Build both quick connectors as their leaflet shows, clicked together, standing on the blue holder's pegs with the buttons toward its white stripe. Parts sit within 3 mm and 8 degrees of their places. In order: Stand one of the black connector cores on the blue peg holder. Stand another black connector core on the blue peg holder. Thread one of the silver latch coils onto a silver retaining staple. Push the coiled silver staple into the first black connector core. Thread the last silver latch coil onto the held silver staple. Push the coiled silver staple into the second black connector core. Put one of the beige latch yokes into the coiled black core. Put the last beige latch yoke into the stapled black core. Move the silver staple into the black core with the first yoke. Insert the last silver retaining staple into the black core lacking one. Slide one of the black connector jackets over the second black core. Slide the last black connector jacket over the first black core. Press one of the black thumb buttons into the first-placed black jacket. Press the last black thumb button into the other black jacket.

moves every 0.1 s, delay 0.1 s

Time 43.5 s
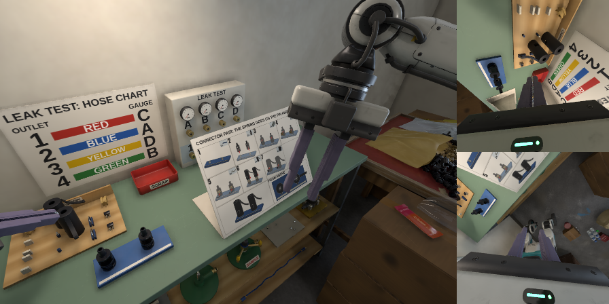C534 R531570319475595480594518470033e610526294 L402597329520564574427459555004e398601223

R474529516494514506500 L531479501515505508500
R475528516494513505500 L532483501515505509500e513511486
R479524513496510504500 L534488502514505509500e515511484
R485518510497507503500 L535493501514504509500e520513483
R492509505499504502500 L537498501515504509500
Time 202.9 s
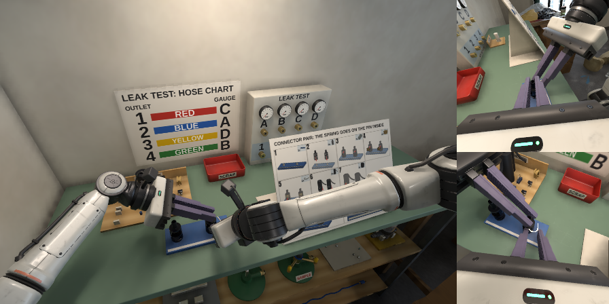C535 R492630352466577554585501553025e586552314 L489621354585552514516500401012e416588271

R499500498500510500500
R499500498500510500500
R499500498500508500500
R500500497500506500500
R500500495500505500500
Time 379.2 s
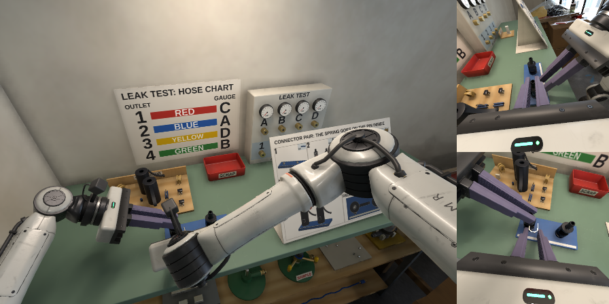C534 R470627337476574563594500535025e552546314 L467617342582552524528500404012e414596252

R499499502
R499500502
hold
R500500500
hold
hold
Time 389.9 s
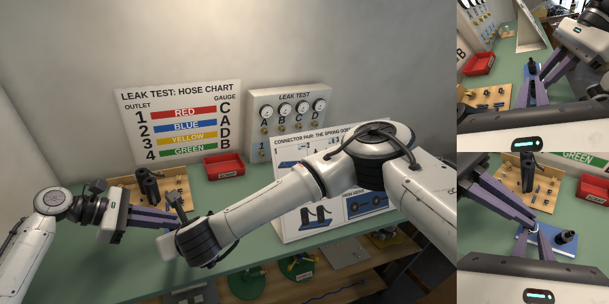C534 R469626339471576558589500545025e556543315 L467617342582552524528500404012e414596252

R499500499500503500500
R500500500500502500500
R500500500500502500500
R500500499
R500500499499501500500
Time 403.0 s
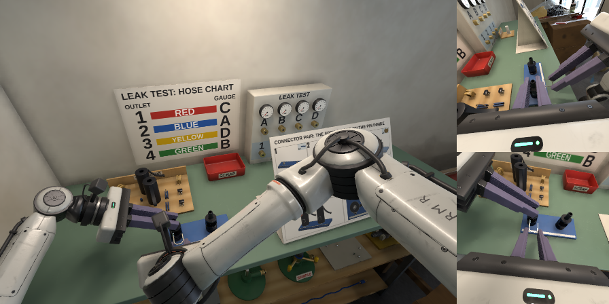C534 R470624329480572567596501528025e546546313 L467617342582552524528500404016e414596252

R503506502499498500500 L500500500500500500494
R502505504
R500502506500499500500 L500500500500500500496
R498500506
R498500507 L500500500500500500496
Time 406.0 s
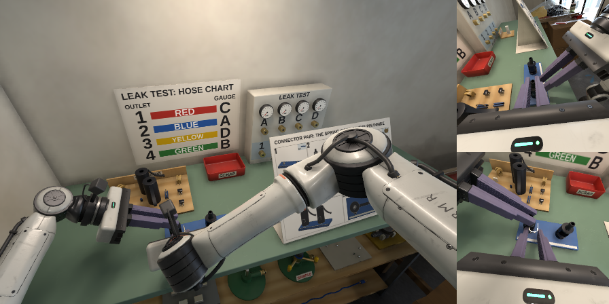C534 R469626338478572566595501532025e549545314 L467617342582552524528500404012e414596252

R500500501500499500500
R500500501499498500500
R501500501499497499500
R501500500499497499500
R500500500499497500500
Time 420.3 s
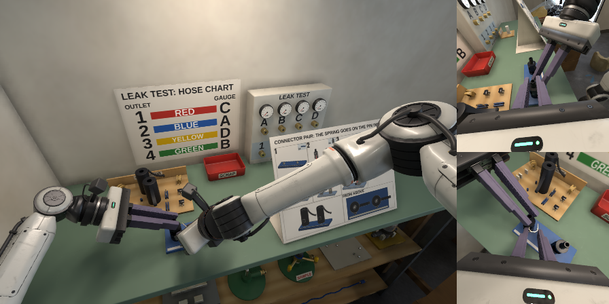C534 R471626340452577543567500574025e568536315 L467617342582552524528500404013e414596252

hold
hold
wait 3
R499500500
R499500501
R500500501500499500500
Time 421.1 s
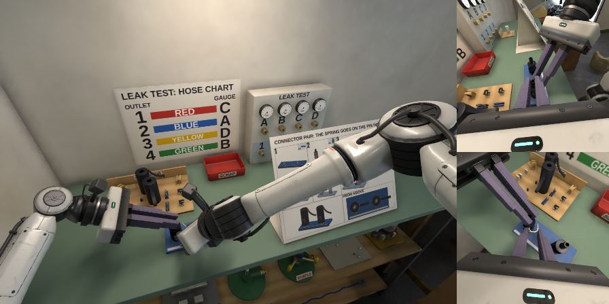C534 R471626340452577543567500574025e568536315 L467617342582552524528500404012e414596252

hold
R500500500
R499500500
hold
hold
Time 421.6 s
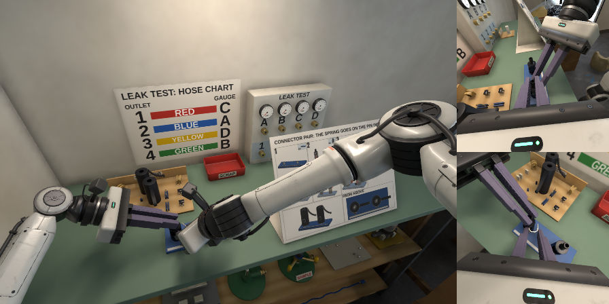C534 R471626341452577542566500575025e568536315 L467617342582552524528500404012e414596252

hold
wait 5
R500500501
hold
hold
hold
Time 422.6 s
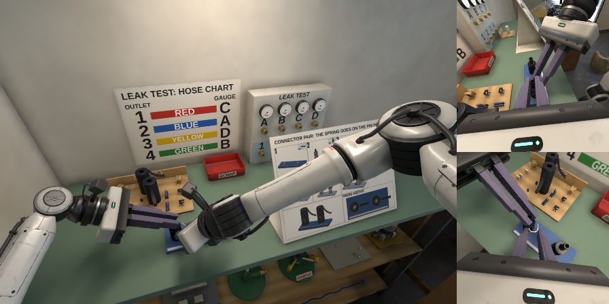C534 R471626341452577542566500575025e568536315 L467617342582552524528500404012e414596252

R500500501
hold
hold
hold
hold
hold
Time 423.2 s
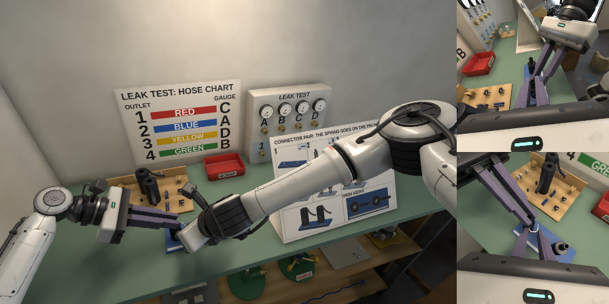C534 R471626341452577542566500575025e568536315 L467617342582552524528500404012e414596252

hold
hold
hold
hold
R499500500
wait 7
L500500500500500500514
L500500500500500500506
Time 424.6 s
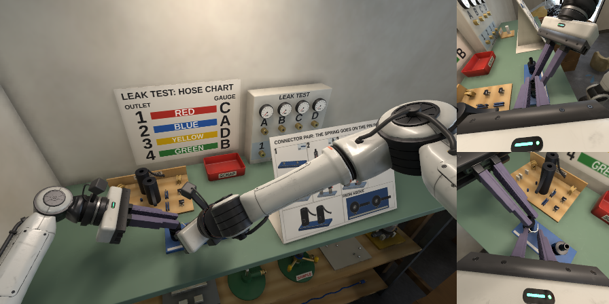C534 R471626341452577542566500575025e567536315 L467617342582552524528500404012e414596252

hold
hold
hold
hold
hold
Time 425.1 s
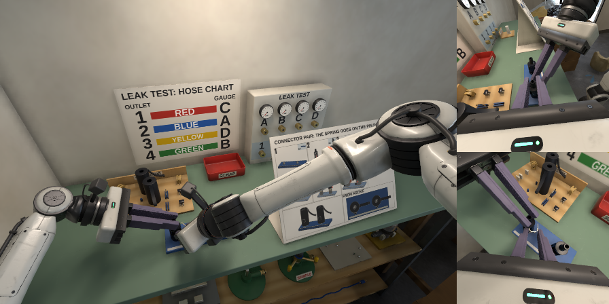C534 R471626341452577542566500575025e567536315 L467617342582552524528500404018e414596252

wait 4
R501500500
R501500499
hold
R500500499
R500500499
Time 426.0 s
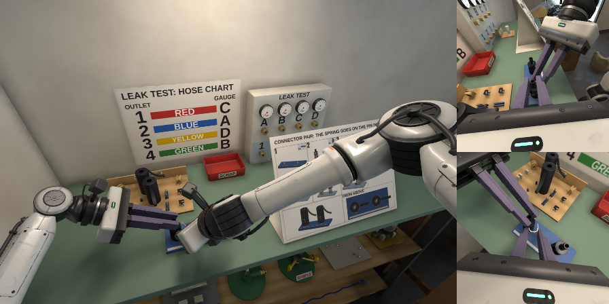C534 R471626341452577542566500575025e568536315 L467617342582552524528500404018e414596252

R501500499
hold
hold
hold
hold
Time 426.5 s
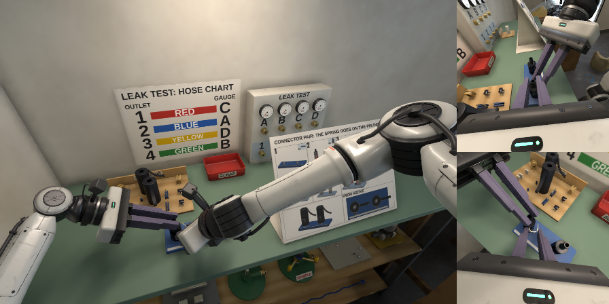C534 R471626340452577542566500575025e568536315 L467617342582552524528500404018e414596252

hold
hold
hold
hold
L500500500500500500493
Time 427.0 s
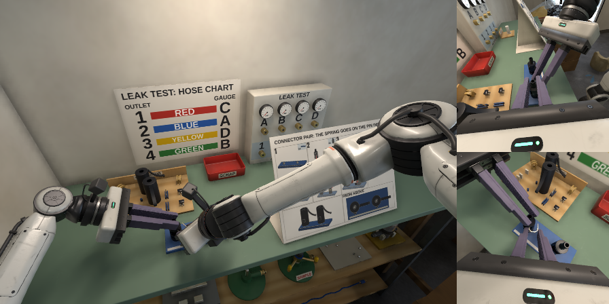C534 R471626340452577542566500575025e568536315 L467617342582552524528500404018e414596252

hold
hold
hold
hold
hold
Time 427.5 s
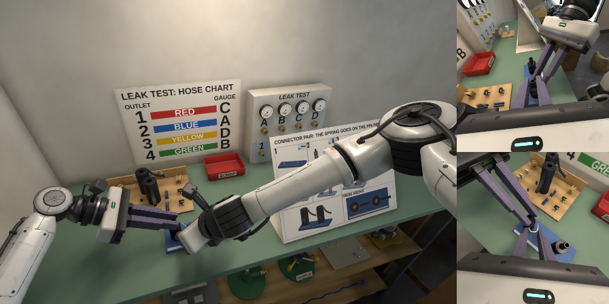C534 R471626340452577542566500575025e568536315 L467617342582552524528500404018e414596252

hold
L500500500500500500496
hold
L500500500500500500496
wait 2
R500500500500501500500
hold
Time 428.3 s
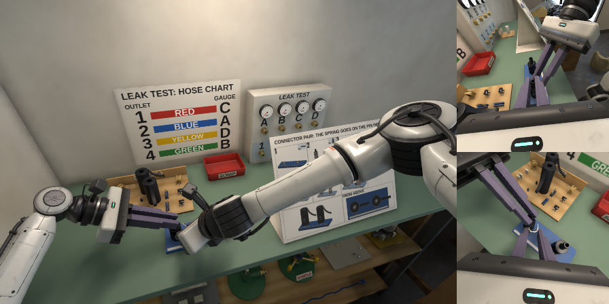C534 R471626340452577542566500575025e568536315 L467617342582552524528500404012e414596252

R499500500500501500500
R499500500500501500500
R499500500500502500500
R500500499500503500500
R500500499500503500500
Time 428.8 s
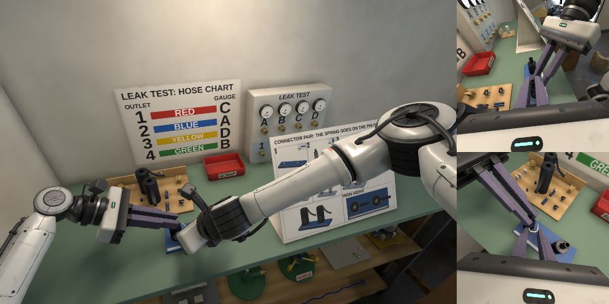C534 R471626340453577544569500573025e567536315 L467617342582552524528500404012e414596252

R500500500500503500500
R500500500500503500500
R500500499500504500500
R500500499500504500500
R500500499500504500500
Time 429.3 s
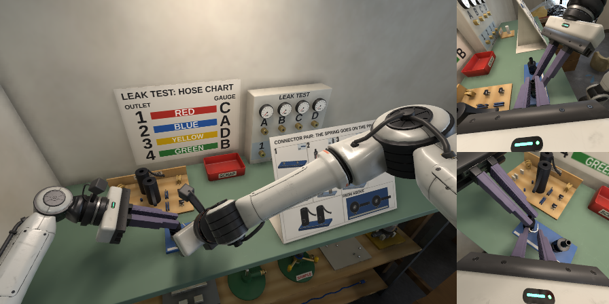C534 R471626340456577546573500569025e566537315 L467617342582552524528500404012e414596252

R499500499500504500500
R499500499501504500500
R500500500501504500500
R500500499500504500500
R500500499500504501500
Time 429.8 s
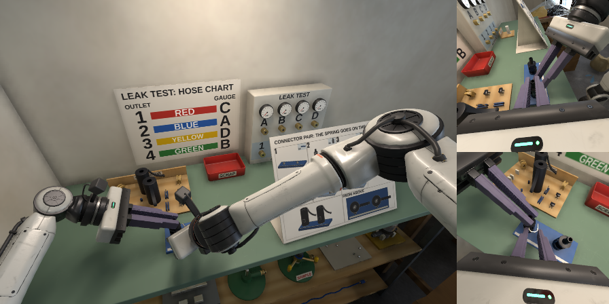C534 R471626340460577550578500563025e563539315 L467617342582552524528500404012e414596252

R499501499500504501500
R499500499500504500500
R499500500501504500500
R500500500501504500500
R500500499500504500500
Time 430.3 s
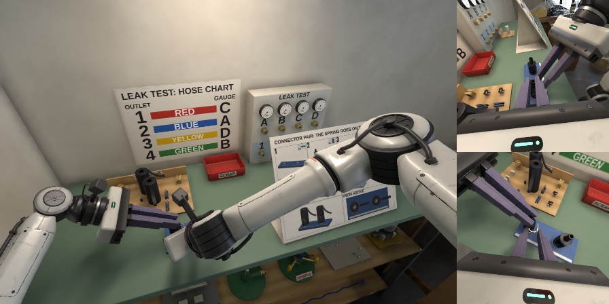C534 R470626339463576554583500556025e560541315 L467617342582552524528500404012e414596252

R500500499500504500500
R500501499501503501500
R499500500501503501500
R499500500501504500500
R500500500501504500500
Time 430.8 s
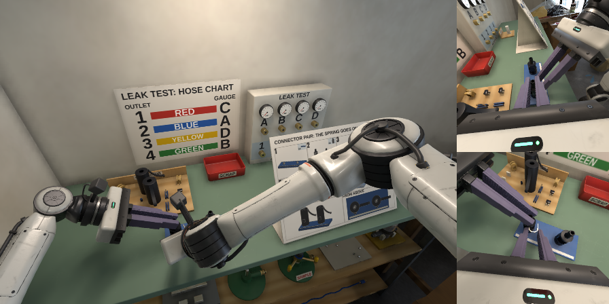C534 R470626339467575557586500550025e558542315 L467617342582552524528500404012e414596252

R500500499501503501500
R499500499501503501500
R499500499501503501500
R500500500501503500500
R500500500501504500500
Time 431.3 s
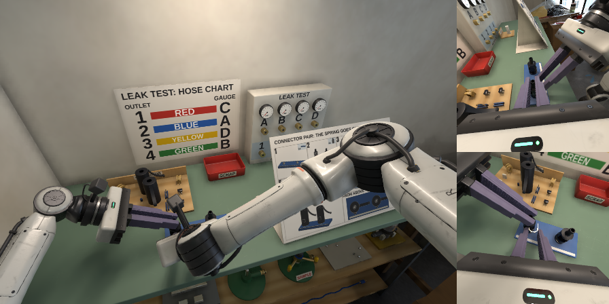C534 R470626338469574560589501545025e556544315 L467617342582552524528500404012e414596252

R499500500501504501500
R499500499501503501500
R500500499501503500500
R500500499501503500500
hold
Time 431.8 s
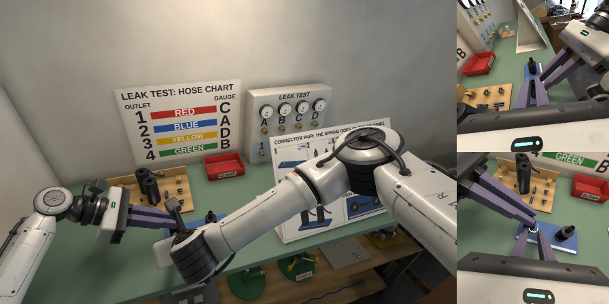C534 R470626338473572563592500539025e553545314 L467617342582552524528500404012e414596252

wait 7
R500500499
hold
R500501499
R501501499
R501500499
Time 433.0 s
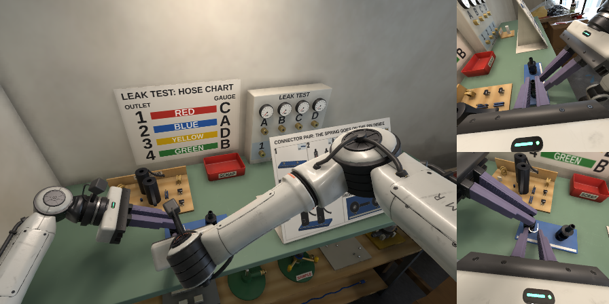C534 R470626338473572564592500538025e553546314 L467617342582552524528500404012e414596252

hold
R500500499
R500500499
hold
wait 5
R501500499
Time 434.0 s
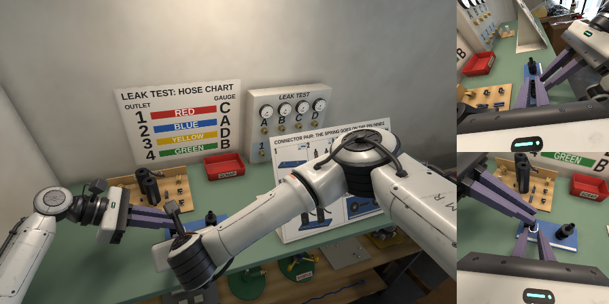C534 R470626337473572564592500538025e553546314 L467617342582552524528500404012e414596252

R501500497
R501500496
R501500496
R502500496
R502500496501500500500
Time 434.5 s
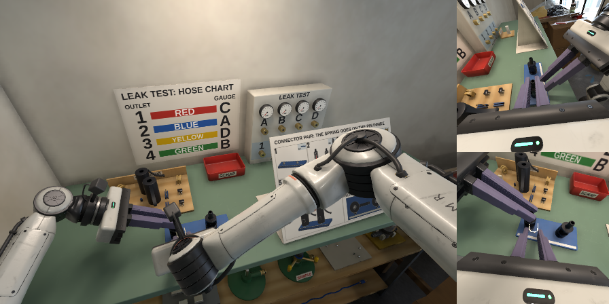C534 R471626335473572564593500538025e553546314 L467617342582552524528500404012e414596252

R501500496
R501500496
R501500497
R501500497
R500500500
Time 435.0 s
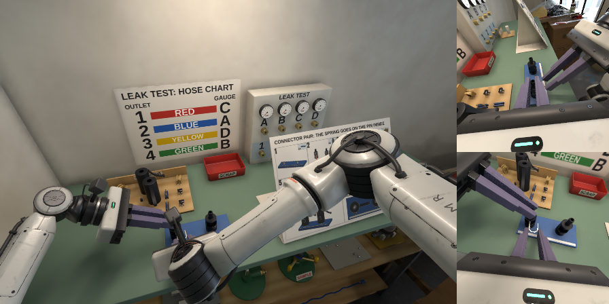C534 R471626333473571565593500538025e553546314 L467617342582552524528500404012e414596252

R499500503
R499500504500500501500
R498500504
R498500505
R498500504
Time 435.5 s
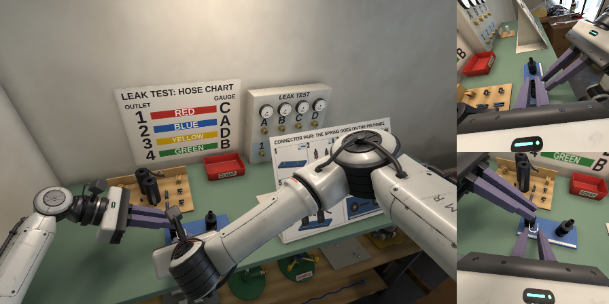C534 R471627335473571565593501538025e553546314 L467617342582552524528500404012e414596252

R499500503
R499500502
R499500502
R499499502
hold
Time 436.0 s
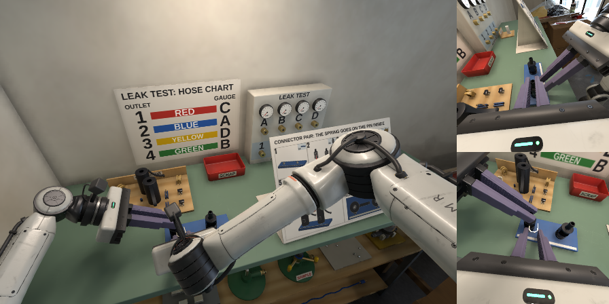C534 R470627337473571565593501538025e553546314 L467617342582552524528500404012e414596252

R500500501
R500501502
hold
R500500501
hold
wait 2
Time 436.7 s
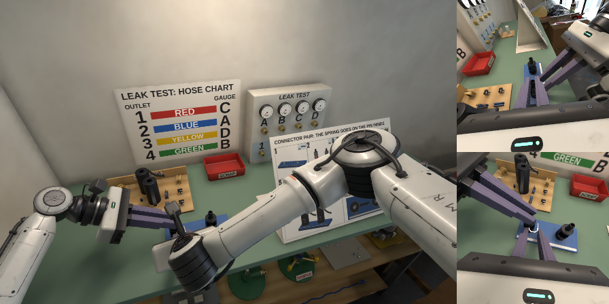C534 R470626337473571565593501538025e553546314 L467617342582552524528500404012e414596252

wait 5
R499500501
hold
hold
R500500501
hold
R500500501
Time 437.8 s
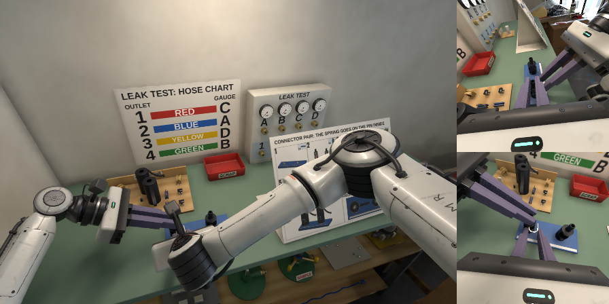C534 R470626338473571565593501538025e553546314 L467617342582552524528500404012e414596252

hold
hold
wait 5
R500500500500499499500
R500500500499498499500
R500500501499497500500
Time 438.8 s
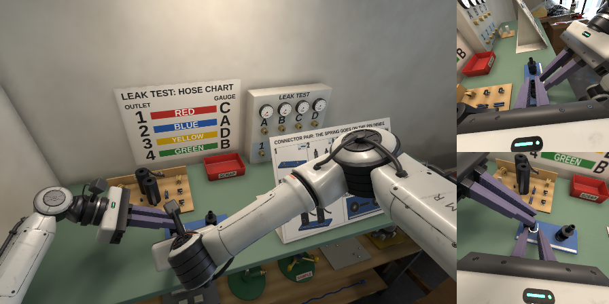C534 R470626338473572564592500539025e553545314 L467617342582552524528500404012e414596252

R500500501499496500500
R501500501499496499500
R501500501499497499500
R501500501499497499500
R500500500499496500500
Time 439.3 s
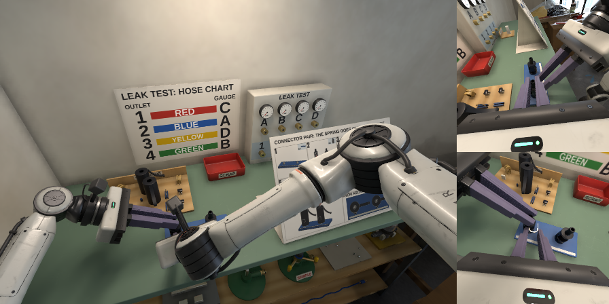C534 R470626339469573561589500545025e555544315 L467617342582552524528500404012e414596252

R500499500499496500500
R501500501499497499500
R501500501499497499500
R500500500499497499500
R501500500498497499500
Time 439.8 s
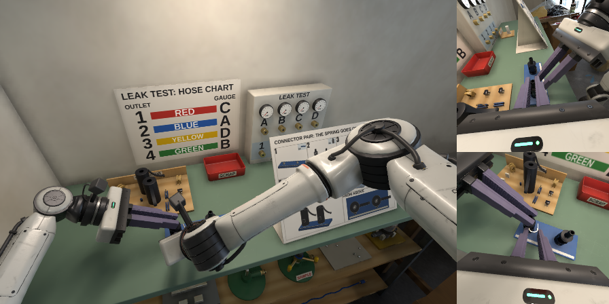C534 R470626339466575557586500551025e558542315 L467617342582552524528500404012e414596252

R501500501498497500500
R501500501499496500500
R500500501499496499500
R500500501500497499500
R500500500500497500500
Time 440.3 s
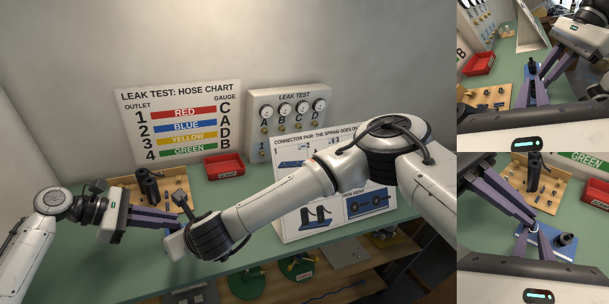C534 R470626339464576553583500556025e561541315 L467617342582552524528500404012e414596252

R500500500500496500500
R500500501499496500500
R501500501499497500500
R501500501500497500500
R500500501500496500500
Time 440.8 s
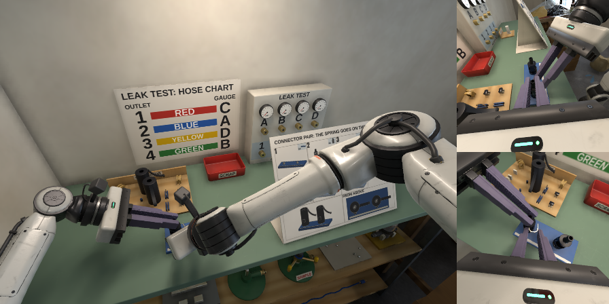C534 R471626340460577550578500562025e563539315 L467617342582552524528500404012e414596252

R500500501500496500500
R501500501500497500500
R500500501500497500500
R500500501500496500500
R500500501500496500500
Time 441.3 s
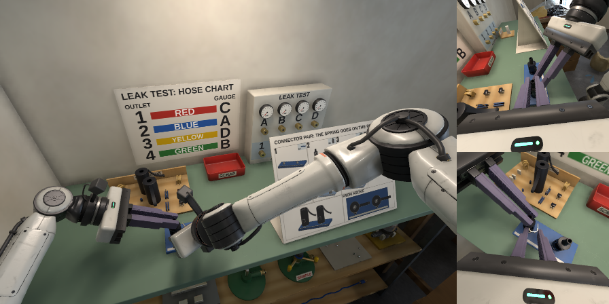C534 R471626340456577547574500568025e565538315 L467617342582552524528500404012e414596252

R500500501500497499500
R500499500500497499500
R500499500500496500500
R500500501500496500500
R500500501500496500500
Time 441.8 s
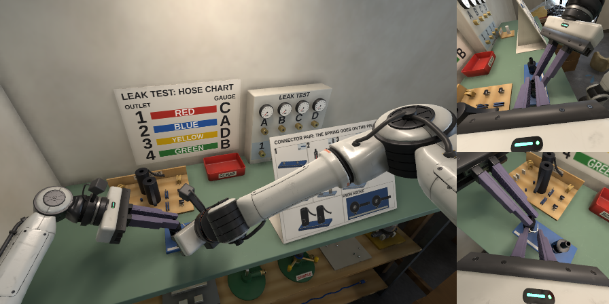C534 R471626340454577544569500572025e567537315 L467617342582552524528500404012e414596252

R500500501500496500500
R500500501500497500500
R500500500499497500500
R500500500500496500500
R500500501500496500500
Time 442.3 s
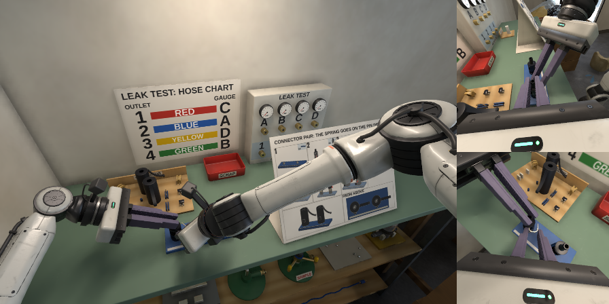C534 R471626341451577541564500577025e568535315 L467617342582552524528500404012e414596252

hold
hold
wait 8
R499500499
hold
hold
